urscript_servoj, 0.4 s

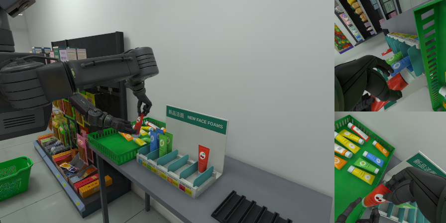R joints 100 12 -110 81 83 -68 82, 563 9 241, -29 9 -95, 94 -16 -30, 3, tips 13 31 105, 20 47 105, 6 47 106, -8 34 49, -18 33 45. L joints 69 42 -110 113 -37 -31 28, 514 23 165, 94 -15 -32, 17 98 5, 44, tips 13 -10 104, 20 -66 106, 5 -66 106, -9 -35 48, -18 -35 44. Torso joints 828. Base. Camera -7 -740 535, 69 67 -28, 70 -71 1
servoj([1.7518, 0.2107, -1.9231, 1.4145, 1.4524, -1.1926, 1.4384]) # right
rq_move(246) # right
set_thumb([0.013, 0.031, 0.105]) # right
set_index([0.020, 0.047, 0.105]) # right
set_middle([0.006, 0.047, 0.106]) # right
set_ring([-0.008, 0.034, 0.049]) # right
set_little([-0.018, 0.033, 0.045]) # right
servoj([1.1976, 0.7353, -1.9136, 1.9667, -0.6493, -0.5376, 0.4818]) # left
rq_move(117) # left
set_thumb([0.013, -0.010, 0.104]) # left
set_index([0.020, -0.066, 0.106]) # left
set_middle([0.005, -0.066, 0.106]) # left
set_ring([-0.009, -0.035, 0.048]) # left
set_little([-0.018, -0.035, 0.044]) # left
set_torso([0.828])
set_base([0.000, 0.000, 0.0000])

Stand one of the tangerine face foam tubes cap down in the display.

servoj([1.8107, 0.4026, -1.9885, 1.6398, 1.3553, -1.1347, 1.4720]) # right
rq_move(255) # right
set_thumb([0.015, 0.046, 0.099]) # right
set_index([0.019, 0.041, 0.103]) # right
set_middle([0.005, 0.041, 0.103]) # right
set_ring([-0.009, 0.034, 0.048]) # right
set_little([-0.018, 0.034, 0.043]) # right
servoj([1.1550, 0.8090, -1.8830, 2.0286, -0.5571, -0.6811, 0.5947]) # left
rq_move(114) # left
set_thumb([0.012, -0.010, 0.104]) # left
set_index([0.020, -0.068, 0.106]) # left
set_middle([0.005, -0.067, 0.106]) # left
set_ring([-0.009, -0.034, 0.053]) # left
set_little([-0.018, -0.033, 0.049]) # left
set_base([0.000, 0.000, 0.0001])
